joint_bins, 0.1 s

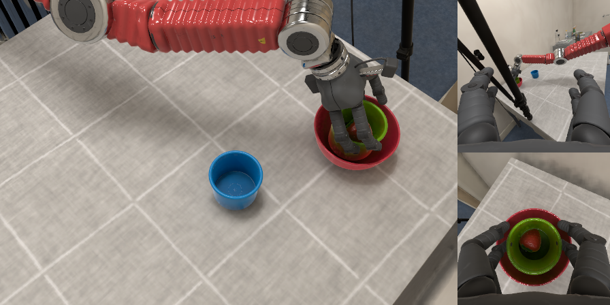R joints 67 34 -18 45 31 -67 93, 771 -558 826, 56 -16 -81, -28 -96 0, 78, tips 18 -47 146, 18 47 147, -18 49 146, -18 -48 146. L joints 57 10 -9 93 -79 87 -145, 546 15 1106, -9 -99 -7, -96 11 -27, 126, tips 18 74 147, 18 -74 147, -18 -74 147, -18 74 147. Torso joints 332. Camera 518 -984 1496, 2 48 -87, 100 -2 1

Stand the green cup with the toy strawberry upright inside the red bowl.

127 128 128 128 128 129 128 157 128 128 128 128 128 128 128 128 128 128 129 128 128 128 128 128 128 128 128 255 128 128 128 128 128 128 128 128 128 128 128 128 128
